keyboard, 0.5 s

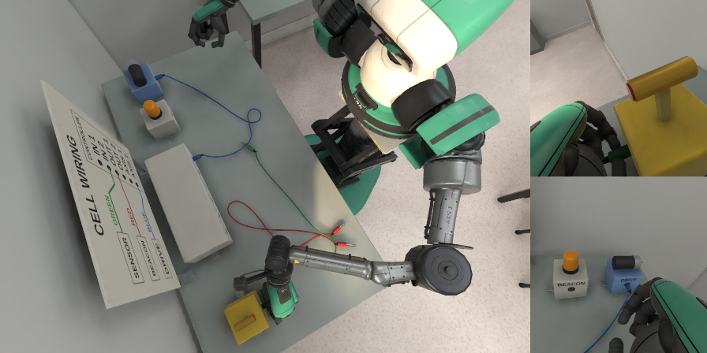R -171 605 611, -5 93 -37, -99 -1 11, 8, tips 17 31 107, 18 63 108, 6 43 74, -10 40 66, -21 39 60. L 3 780 -110, -31 94 -16, -46 0 89, 2, tips 17 -35 106, 19 -58 108, 6 -45 63, -10 -43 56, -22 -42 51. Base. Camera 814, 0 95 32, 100 0 0

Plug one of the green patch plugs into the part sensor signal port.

L> z3 thumb -1 5 0 index 0 -4 1
